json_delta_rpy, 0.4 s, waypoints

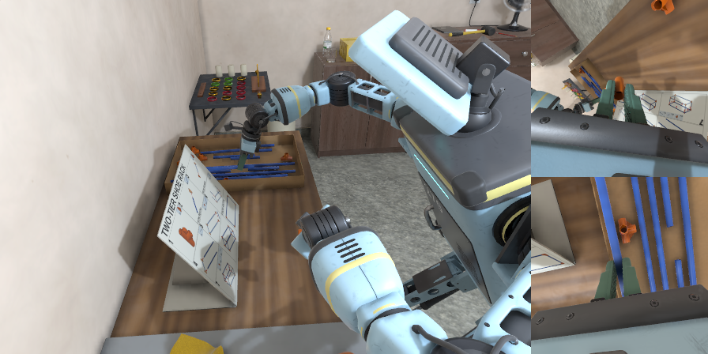R 614 -479 103, 34 1 -94, 2 -100 0, 11. L 423 18 211, -1 -71 -71, 71 49 -51, 15. Base. Camera 529 611 770, 0 -83 -55, -100 3 -3

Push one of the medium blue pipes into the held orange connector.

{"right": {"position": {"x": 0.1, "y": -0.6, "z": -0.4}, "rotation": {"roll": 0.1, "pitch": 0.0, "yaw": 0.0}, "grip": 0.00}, "left": {"position": {"x": 0.1, "y": -0.7, "z": 0.0}, "rotation": {"roll": 0.0, "pitch": -0.1, "yaw": 0.0}, "grip": 0.00}, "base": {"forward": -18.0, "left": 29.7, "turn_left": 0.1}}
